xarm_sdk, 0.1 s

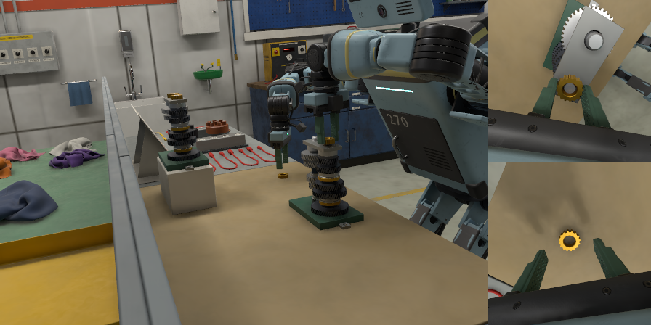R 405 -313 56, 0 0 -100, 63 77 0, 68. L 437 94 224, 0 0 -100, -98 -22 0, 36. Base. Camera 969 1089 475, -28 -92 -26, -95 31 -8
right.set_servo_cartesian([405.0, -312.9, 56.3, 179.8, 0.1, 140.8])
right.set_gripper_position(527)
left.set_servo_cartesian([437.3, 94.2, 224.4, 179.8, 0.1, -77.3])
left.set_gripper_position(277)
base.move(0.0, 0.0, 0.0)

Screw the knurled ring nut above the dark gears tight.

right.set_servo_cartesian([404.7, -313.4, 56.4, 179.8, 0.1, 140.7])
left.set_servo_cartesian([437.2, 91.4, 224.3, 180.2, -0.3, -104.8])
left.set_gripper_position(184)
base.move(0.0, -0.1, 0.0)
